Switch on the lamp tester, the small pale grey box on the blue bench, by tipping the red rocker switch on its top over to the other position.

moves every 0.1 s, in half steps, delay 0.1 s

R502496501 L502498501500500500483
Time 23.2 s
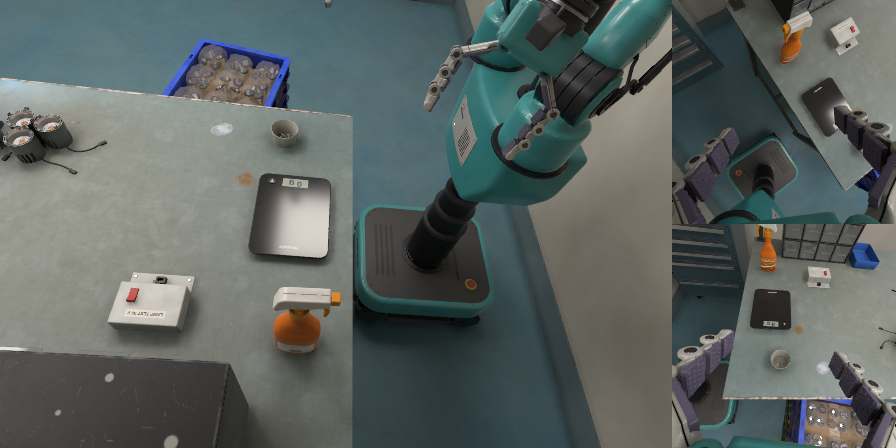C556 R493605454492565424402507516116e593520495 L556588350467591474410478538116e663526431

L488500498
L467502493501500503467
L435508486501502504500
L408516484500502506475
L388524481500502506500
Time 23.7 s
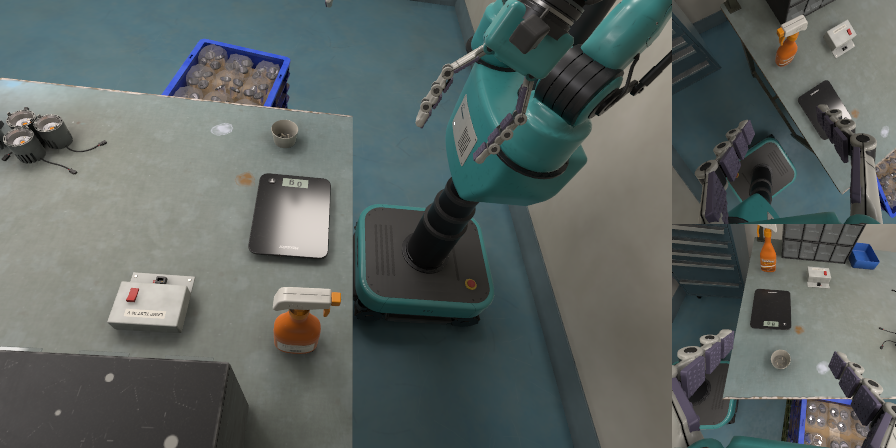C556 R493605454492565424402507517116e593520495 L550589349465590475411477539080e660524428

R503498499 L379532482500502506478
L375540483501502509500
L374546485501502509478
L374550485501502509500
L376554485502502507478
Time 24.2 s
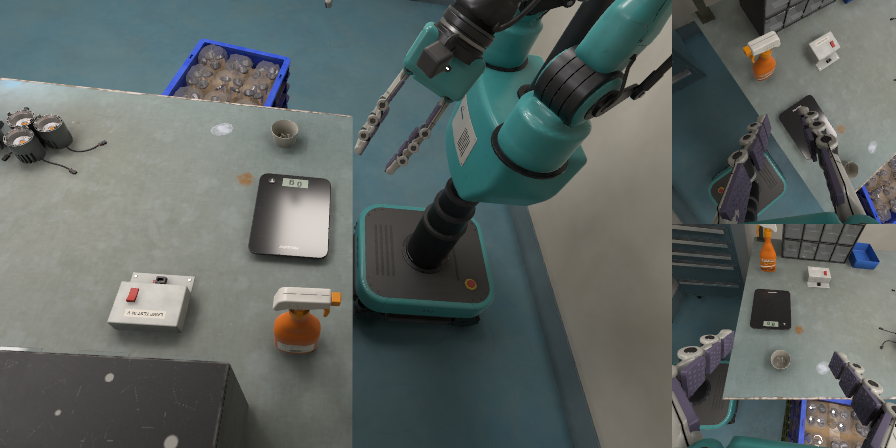C556 R493605454492565424402507517116e593520495 L525597346461589475412473539034e643515413

L376558485502502507500
L378562486502502507478
L381564485499502508500
L384566486499502508500
L385570484500502506500
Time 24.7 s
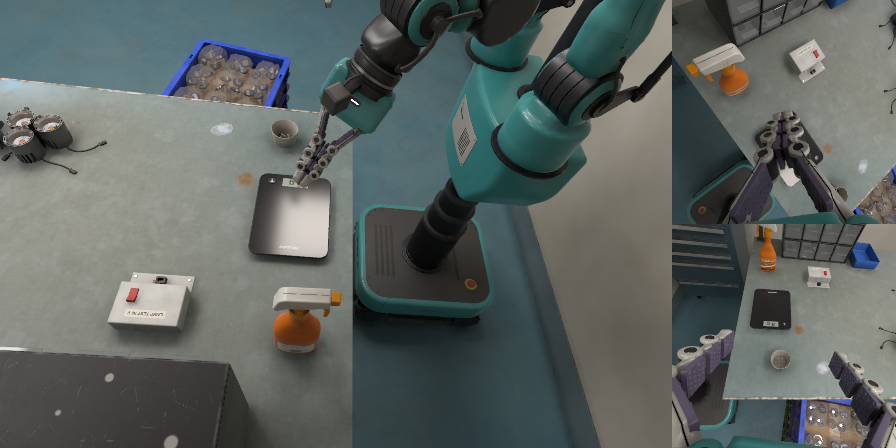C556 R493605454492565424402507517116e593520495 L500610343457587476414469540000e618513399

L387572485500502506500
L388574483500502506500
L390576482502502507500
L393576480
L393578479501502504500
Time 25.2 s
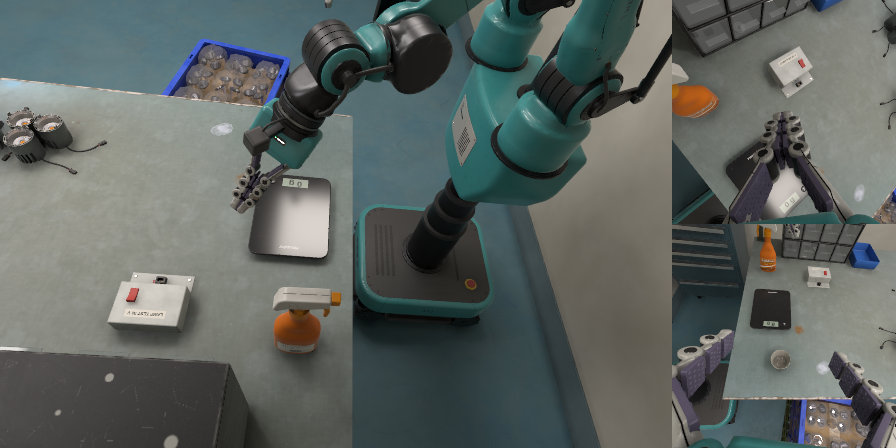C556 R493605454492565424402507517116e593520495 L477626340454586477416465541000e593520390

L394580477500502506500
L396582475
L398584470500502506500
L402586467
L408582465501500504500
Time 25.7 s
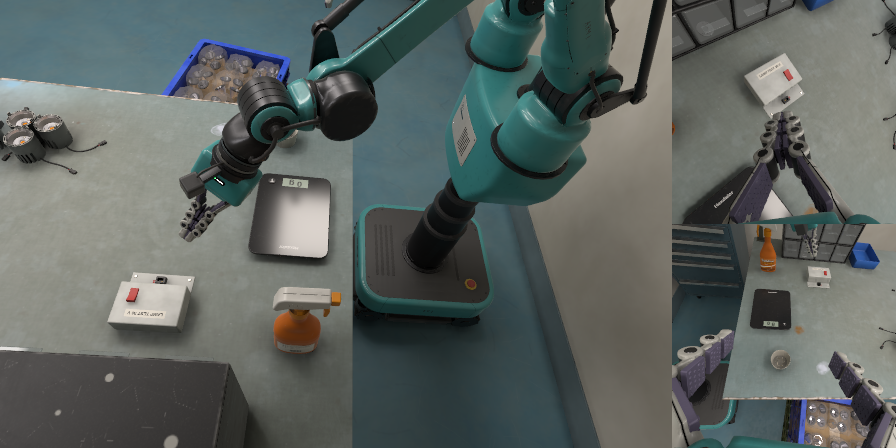C556 R493605454492565424402507517116e593520495 L455643335451584478417462542000e572534382

L419576464
L437562468
L453546471
L471528480
L487514489
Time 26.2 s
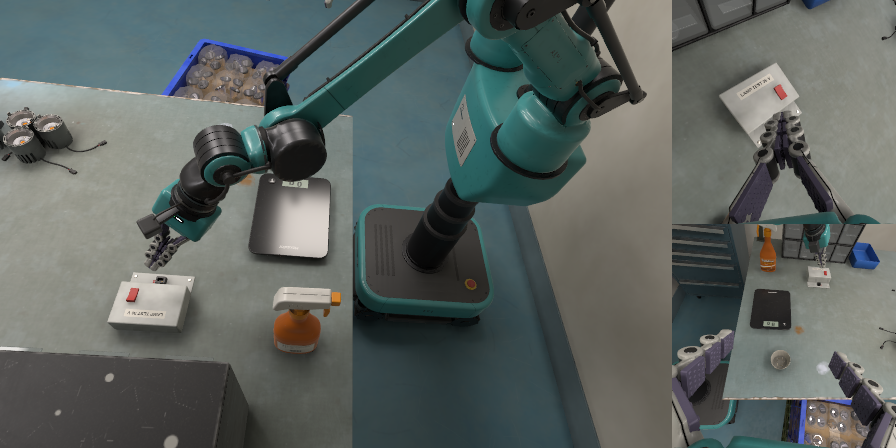C556 R493605454492565424402507517116e593520495 L440657329450584478418461541000e557551376

hold
hold
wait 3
L501492503
L503490503
hold
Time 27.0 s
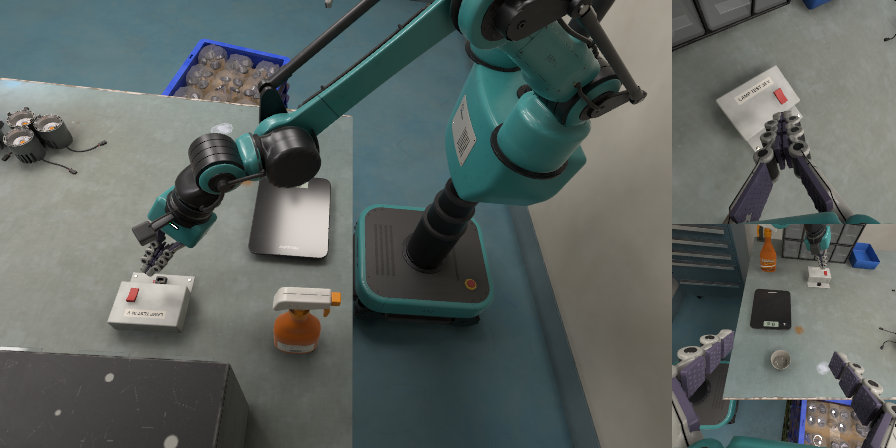C556 R493605454492565424402507516116e593520495 L439659328449584478418461542000e556554375

hold
hold
hold
L491500490500502500500
L477506480
L463516464
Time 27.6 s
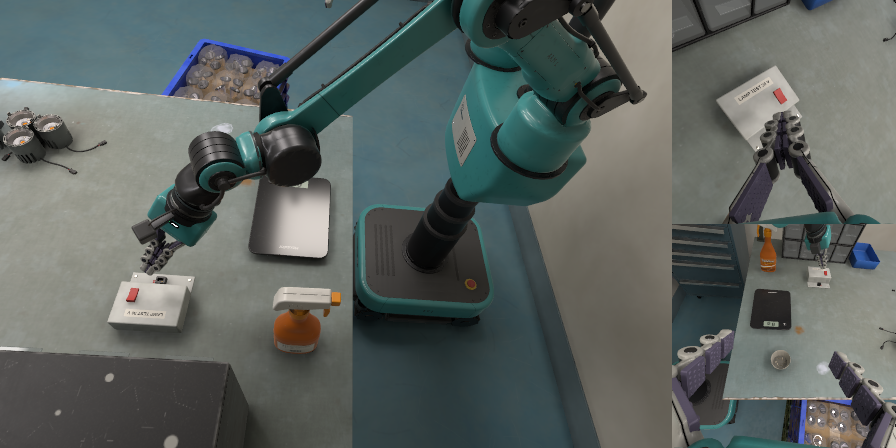C556 R493605454492565424402507516116e593520495 L439658328449584478418461542000e556554375

L455522457
L455526457
L462526464
L471526473
L481526481
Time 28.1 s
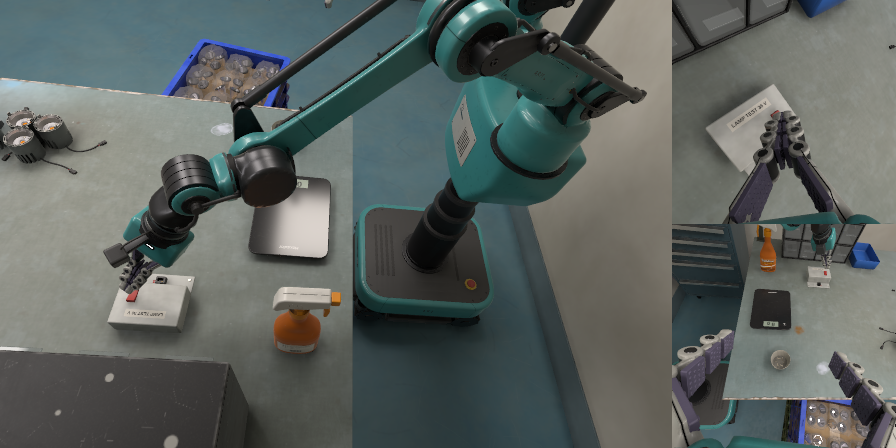C556 R493605453492565424402507517116e593520495 L431663320450584479418461542000e551566371

L491524490
L497522497
L502520501
L501518503
L501512503
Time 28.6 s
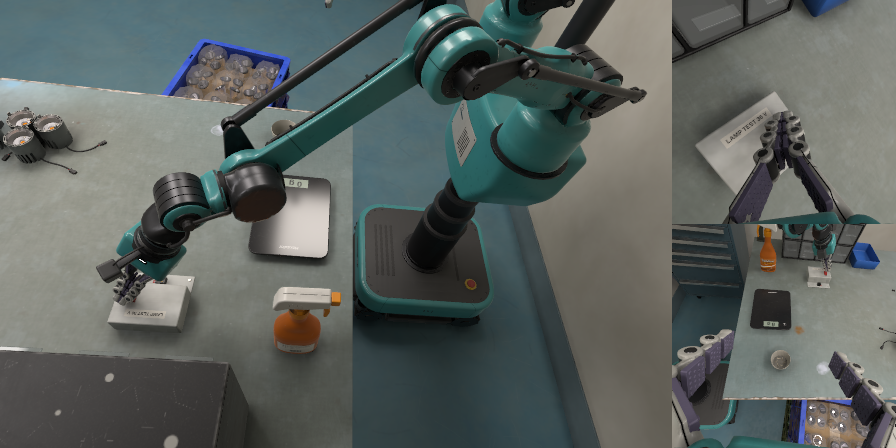C556 R493605454492565424402507517116e593520495 L428669317449584479418461542000e549573369

L501510503
hold
hold
hold
L503486503
L507464504
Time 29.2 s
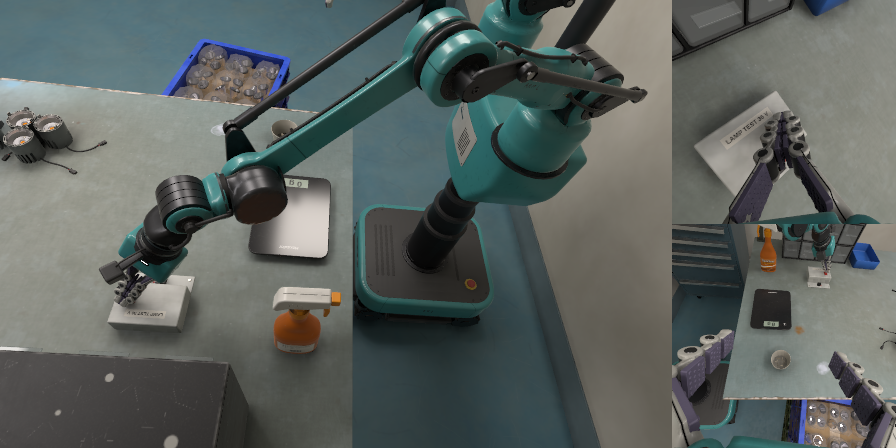C556 R493605454492565424402507516116e593520495 L428670317449583478418461542000e548574369

L516434510
L529408514500500500540
L544394521500500500540
L553394524500500500540
L557404526500500500540
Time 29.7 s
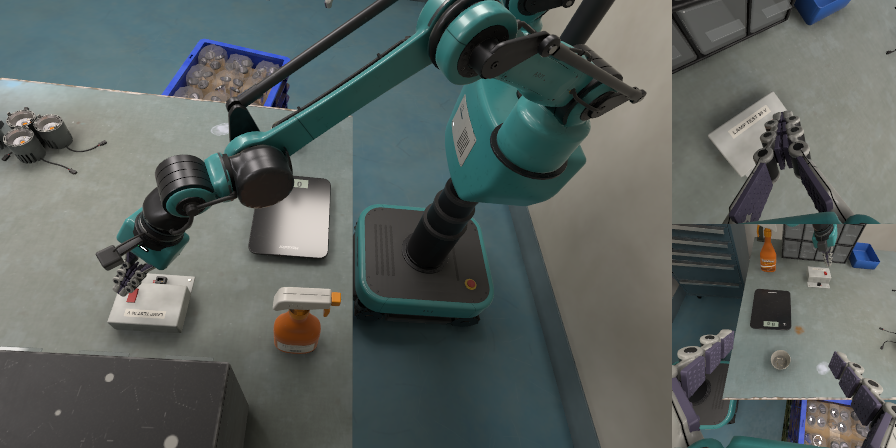C556 R493605454492565424402507516116e593520495 L431658319449584479418461542000e552563371

L555418525500500500540
L547434522500500500540
L538452519500500500540
L523470512500500500540
L513484506500500500523
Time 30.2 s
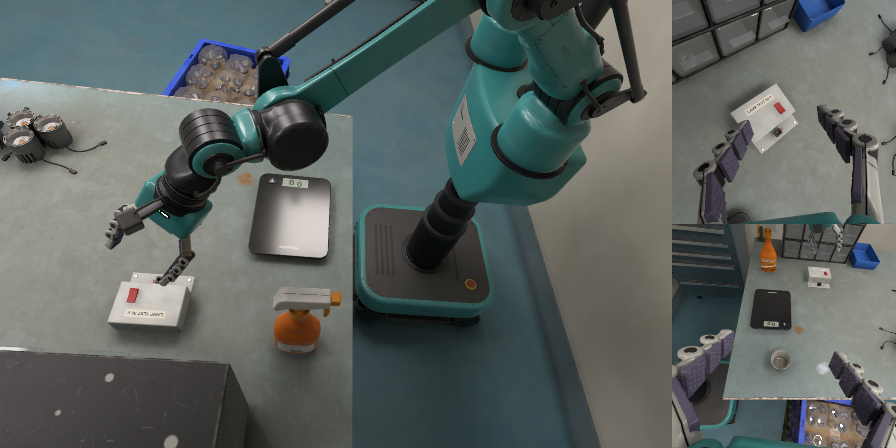C556 R493605454492565424402507516116e593520495 L441643323449584479418461542093e562547375

hold
hold
hold
hold
hold
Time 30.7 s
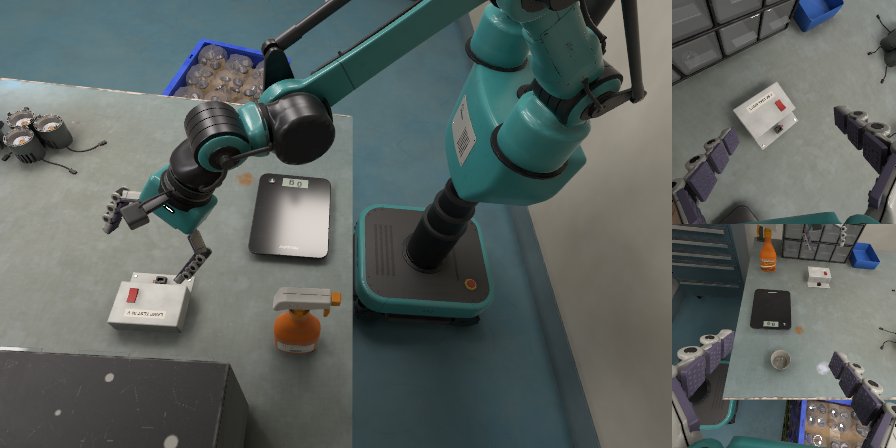C556 R493605454492565424402507516116e593520495 L442641324449584479418461542116e563545375

hold
hold
hold
hold
hold
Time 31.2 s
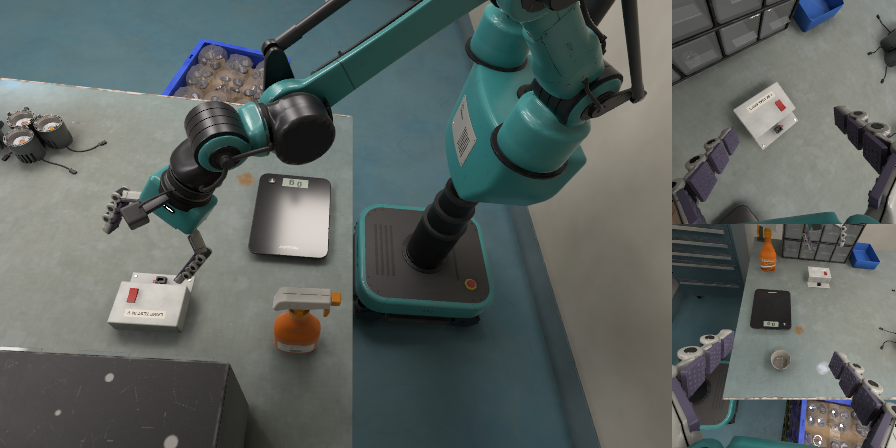C556 R493605454492565424402507516116e593520495 L443641324449584479418461542116e563545375

done
